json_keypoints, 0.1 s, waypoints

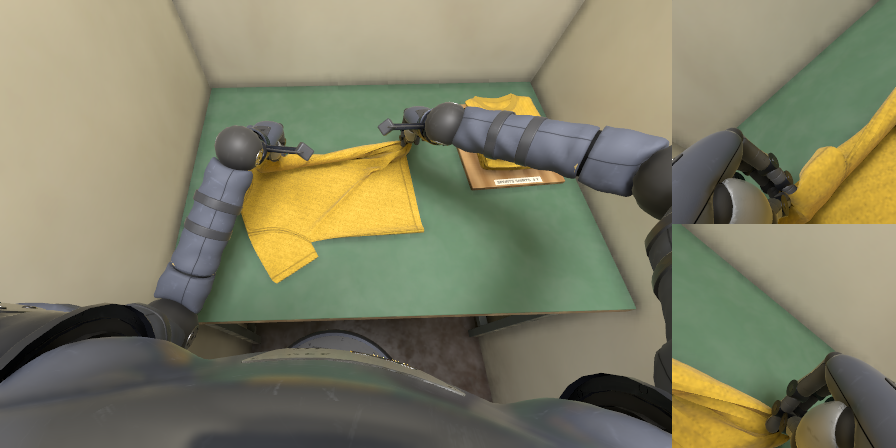R 651 -96 838, 10 2 -99, 98 17 10, 0, tips 14 57 117, 22 45 122, 4 59 128, -13 48 121, -28 50 110. L 545 199 861, 13 1 -99, -99 -6 -13, 0, tips 11 -51 120, 21 -55 126, 4 -58 126, -12 -50 122, -28 -52 109. Base. Head 8 63. Camera 112 8 1417, 45 6 -89, 13 -99 0
{"right": {"points": [639.5, -98.3, 957.3, 641.7, -97.7, 836.9, 661.3, -94.3, 838.9], "thumb": [14.0, 57.1, 117.4], "index": [21.9, 45.4, 122.2], "middle": [3.6, 59.3, 127.7], "ring": [-12.5, 48.4, 121.1], "little": [-27.9, 50.1, 109.6]}, "left": {"points": [528.5, 198.0, 979.5, 534.6, 198.7, 859.3, 554.4, 200.0, 861.9], "thumb": [11.0, -50.7, 119.7], "index": [21.0, -55.2, 125.8], "middle": [3.8, -58.3, 126.0], "ring": [-12.4, -49.6, 121.8], "little": [-28.0, -51.9, 109.2]}, "base": [0.0, 0.0, 0.000], "head": [0.133, 1.103]}

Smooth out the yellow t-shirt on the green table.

{"right": {"points": [635.9, -98.7, 955.3, 637.7, -98.2, 834.9, 657.3, -94.9, 836.9], "thumb": [18.7, 72.2, 108.3], "index": [19.6, 36.2, 117.8], "middle": [4.3, 44.6, 120.4], "ring": [-12.5, 48.8, 121.1], "little": [-27.7, 51.0, 109.6]}, "left": {"points": [518.3, 196.7, 974.5, 524.3, 197.5, 854.2, 544.9, 198.6, 857.0], "thumb": [19.0, -72.7, 106.7], "index": [19.4, -35.3, 116.4], "middle": [4.8, -46.6, 120.6], "ring": [-12.4, -50.0, 121.8], "little": [-27.9, -52.8, 109.2]}, "base": [0.0, 0.0, -0.001]}
